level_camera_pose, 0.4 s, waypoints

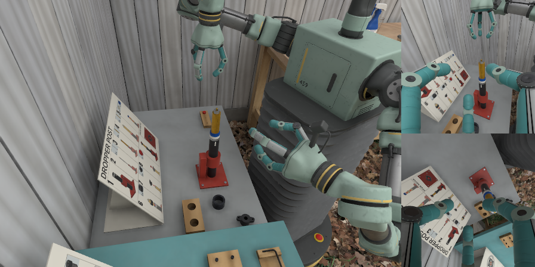R 23 389 739, -4 100 -1, 58 1 -82, 50, tips 0 -33 146, 29 16 146, -29 16 146. L 157 401 455, -60 7 80, 72 -39 57, 62, tips 0 39 147, 34 -19 147, -34 -19 147. Base. Camera 799, 2 66 75, 100 -3 0
R506597435496600499558501418050t500500500i500500500m500500500 L539600364440507580572461557062t500500500i500500500m500500500 B500500500

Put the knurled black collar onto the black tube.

R504597468471595492556510418050 L539600365441508581572459556062t500501500
